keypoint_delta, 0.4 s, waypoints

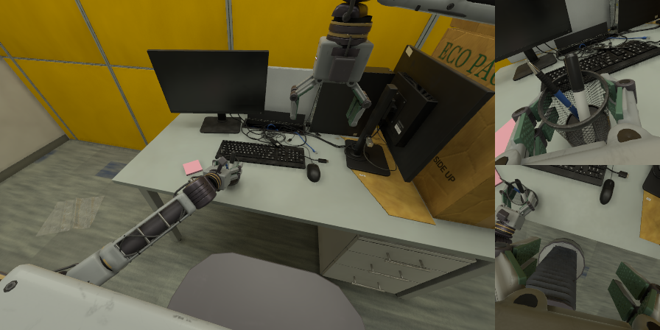R 168 206 370, 0 100 0, 97 0 -23, 112. L -72 513 525, 29 39 87, 95 0 -31, 78. Camera 1347, 0 69 72, 100 0 0

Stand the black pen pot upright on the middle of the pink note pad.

R500500500 L425500539469498522471499494
